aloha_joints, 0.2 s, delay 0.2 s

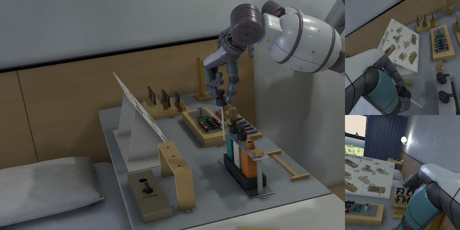R joints 22 38 -19 131 24 -60 47, 612 -135 273, 37 40 -84, 92 0 40, 119, tips 21 -14 152, 30 130 154, 6 130 154. L joints 51 51 -8 73 77 -89 -48, 714 578 304, 1 1 -100, -71 70 -1, 14, tips 22 -34 153, 23 -80 155, 9 -55 79. Torso joints 557. Camera 758 1831 737, 8 -93 -36, -99 -5 -10
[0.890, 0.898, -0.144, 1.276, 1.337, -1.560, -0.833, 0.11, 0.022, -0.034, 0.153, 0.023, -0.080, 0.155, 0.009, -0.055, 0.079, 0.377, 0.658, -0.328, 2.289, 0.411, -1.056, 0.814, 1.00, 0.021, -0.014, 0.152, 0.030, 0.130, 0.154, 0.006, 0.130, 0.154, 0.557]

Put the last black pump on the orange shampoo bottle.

[1.013, 0.920, -0.270, 1.105, 1.535, -1.872, -1.396, 0.00, 0.023, -0.046, 0.150, 0.025, -0.068, 0.152, 0.009, -0.055, 0.079, 0.374, 0.658, -0.329, 2.287, 0.410, -1.054, 0.814, 1.00, 0.021, -0.014, 0.152, 0.030, 0.130, 0.154, 0.006, 0.130, 0.155, 0.558]
